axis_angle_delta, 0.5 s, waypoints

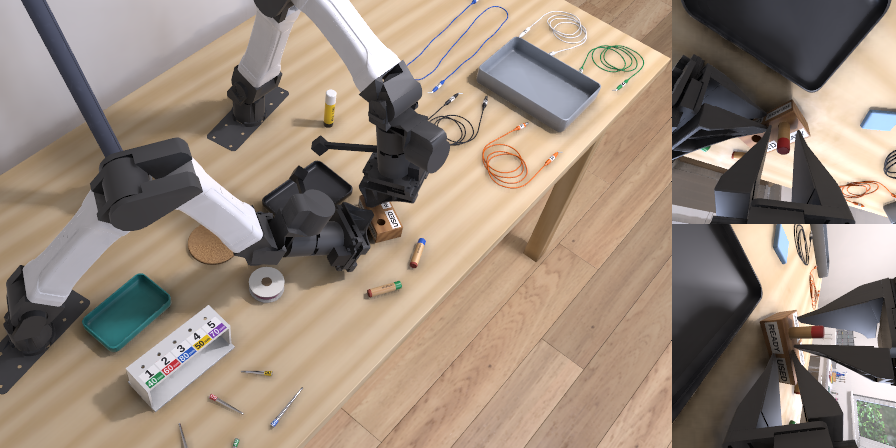R 390 189 25, 53 75 -41, 25 32 91, 21. L 384 223 49, 16 2 -99, -13 99 0, 32. Camera 718 -614 1159, -26 54 -80, 85 52 7

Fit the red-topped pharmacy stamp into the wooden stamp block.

right position: -0.1 -0.2 -0.2; rotation: -0.78 0.61 -0.12 1.9; gripper: 3.3
left position: 0.4 -0.1 0.7; rotation: -0.18 -0.98 0.02 0.4
